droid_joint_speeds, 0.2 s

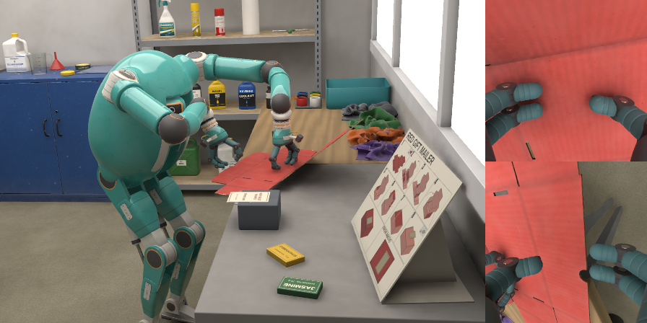R joints 87 43 -77 138 -138 99 112, 385 -45 821, 48 8 -88, -88 6 -47, 46, tips 0 -32 130, 12 31 131, -12 31 130. L joints 104 37 -83 79 -92 77 -37, 554 41 802, 3 0 -100, -21 -98 0, 46, tips 0 32 129, 12 -31 130, -12 -31 130. Torso joints 416. Base. Camera 1409 -1762 1463, -47 83 -30, 88 48 -4

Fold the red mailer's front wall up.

[0.00, 0.01, 0.01, -0.03, 0.01, -0.03, -0.03, 0.63, 0.000, 0.000, 0.000, 0.000, 0.000, 0.000, 0.000, 0.000, 0.000, -0.06, -0.06, -0.03, -0.11, -0.04, -0.06, -0.06, 0.64, 0.000, 0.000, 0.000, 0.000, 0.000, 0.000, 0.000, 0.000, 0.000, -0.001, 0.000, 0.000, 0.00]
